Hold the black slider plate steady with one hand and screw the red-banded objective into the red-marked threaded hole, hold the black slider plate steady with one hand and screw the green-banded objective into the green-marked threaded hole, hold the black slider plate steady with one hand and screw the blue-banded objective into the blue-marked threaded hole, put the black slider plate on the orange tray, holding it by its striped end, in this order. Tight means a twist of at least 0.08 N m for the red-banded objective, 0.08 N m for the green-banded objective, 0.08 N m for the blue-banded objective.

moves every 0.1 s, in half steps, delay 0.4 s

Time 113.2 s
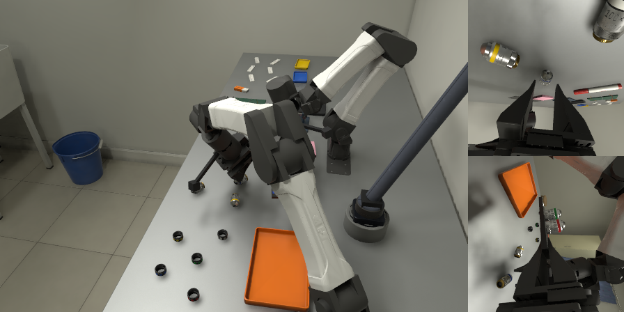C536 R527638434457521412492402481007 L500665451547579540449487585038

hold
L502510498498500500462
L502510498
hold
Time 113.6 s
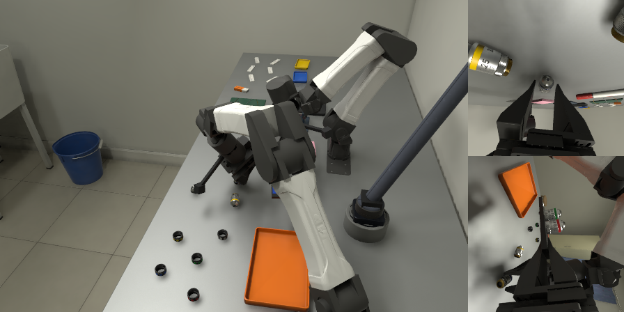C536 R527638435456521412492402481007 L503669454547579539450487585038

hold
hold
hold
R502482496 L502490498
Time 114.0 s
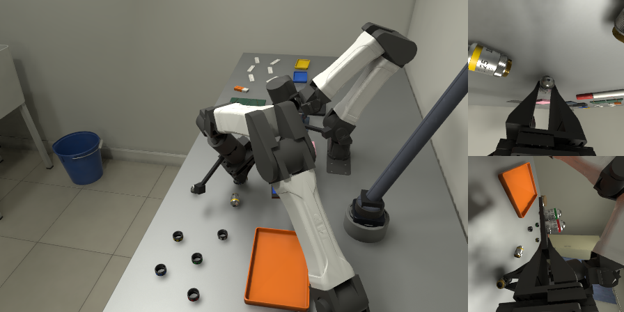C536 R527638434457521412492402481007 L503669454547579540450487586023

L502470498
R502482496 L500444492500494498500
R502480496496494510500 L499424484504488494500
L506416468509480488500
R502480496 L506420452513472483500
L507428438511466479500
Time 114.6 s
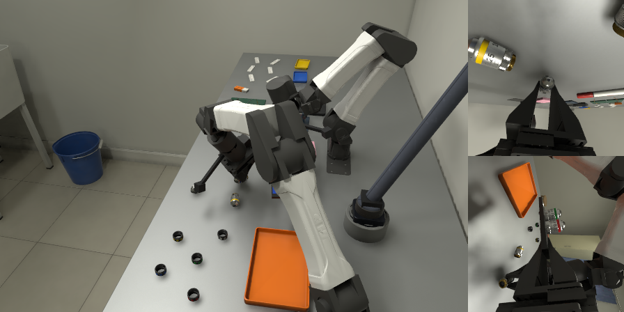C536 R527638434457521412492402481007 L503667453547579539449489585023

L507432438511466477500
L513434437511468475500
L517434435511470475500
L515442447511476479500
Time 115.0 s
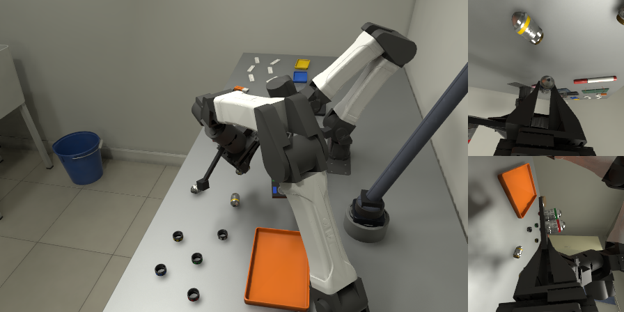C536 R527637434457520412493402481007 L504653445547573549436490576023

L510454460507478480500
L505472478486462461500
L502486492463444436500
L502490502452434422500
